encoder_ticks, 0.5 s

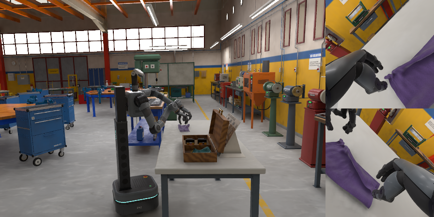R joints 16 13 -33 117 -8 -94 45, 537 -95 888, 5 0 -100, 99 -13 5, 34, tips 17 21 123, 26 72 125, 6 72 125, -13 40 67. L joints 83 59 -100 97 65 -29 43, 667 114 884, 3 -1 -100, -85 53 -3, 36, tips 17 -21 123, 26 -73 125, 6 -73 125, -13 -40 67. Torso joints 623. Base. Camera -395 -2453 1429, 28 95 -15, 96 -29 -3
2229,2199,1672,3382,1955,974,2560,34,17,21,123,26,72,125,6,72,125,-13,40,67,2998,2717,914,3154,2786,1721,2533,36,17,-21,123,26,-73,125,6,-73,125,-13,-40,67,623,0,0,2048

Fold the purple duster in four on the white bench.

2236,2209,1673,3387,1972,974,2553,39,17,18,123,26,76,125,6,75,125,-13,40,67,3003,2722,912,3157,2809,1728,2504,34,17,-22,123,26,-73,125,6,-73,124,-13,-40,67,622,0,0,2048
